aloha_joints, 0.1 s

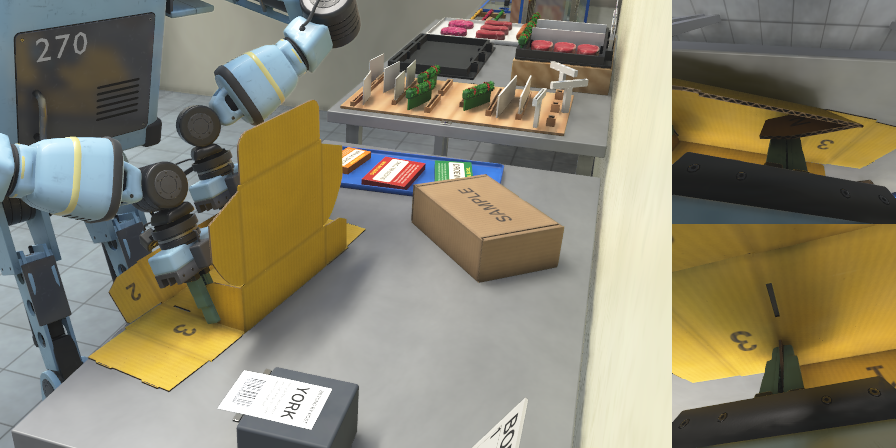R joints 81 25 -103 96 -141 61 -108, 489 -73 18, 42 11 -90, -26 96 0, 3. L joints 97 17 -127 118 -137 75 -50, 361 98 38, 38 11 -92, -22 97 2, 0. Torso joints 489. Base. Camera 1294 -691 659, -60 67 -44, 73 68 2
[1.700, 0.304, -2.216, 2.062, -2.384, 1.312, -0.864, 0.00, 1.407, 0.442, -1.791, 1.667, -2.460, 1.060, -1.877, 0.02, 0.489, 0.000, 0.000, 0.000]

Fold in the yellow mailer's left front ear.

[1.676, 0.276, -2.206, 2.048, -2.374, 1.314, -0.855, 0.05, 1.398, 0.433, -1.801, 1.640, -2.451, 1.038, -1.899, 0.03, 0.488, 0.000, 0.000, 0.000]
